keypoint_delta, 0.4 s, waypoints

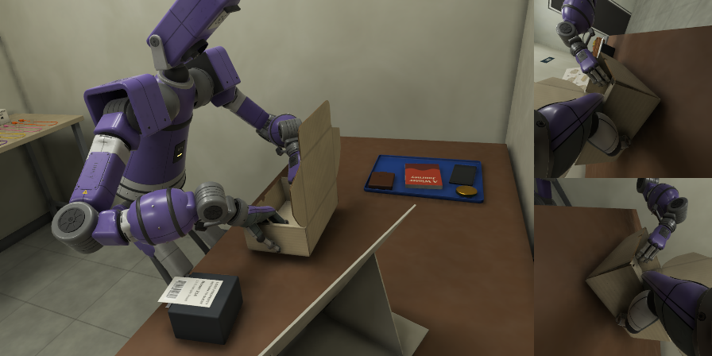R -36 571 793, 50 83 -25, 45 0 90, 4, tips 15 40 123, 21 59 124, 4 60 124, -12 60 121. L 75 569 1028, 51 83 -23, 43 -1 90, 4, tips 16 -39 123, 21 -58 125, 4 -58 124, -13 -58 121. Base. Camera 611, -5 43 90, 99 11 0

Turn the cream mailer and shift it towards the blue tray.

R500500500503500504499500496t502523490i500487495m500494498r500497499 L501500501497500495500500503t503477489i499514494m500506498r500503499 B520563450
